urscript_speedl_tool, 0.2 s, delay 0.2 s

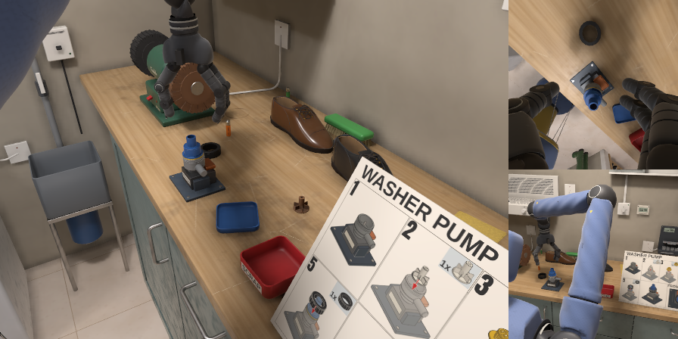R -145 387 878, 3 100 -2, 97 -3 -23, 100, tips 0 -66 177, 15 55 178, -15 56 178. Base. Camera 559, -1 53 85, 100 2 0

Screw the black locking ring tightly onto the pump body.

speedl(in_tool([0.115, 0.003, 0.033, 0.02, -0.01, -0.65]), a=5)
rq_move(130)
set_thumb([0.000, 0.028, 0.000])
set_index([0.000, 0.000, 0.000])
set_middle([0.000, -0.001, 0.000])
set_base([0.000, 0.000, 0.00])
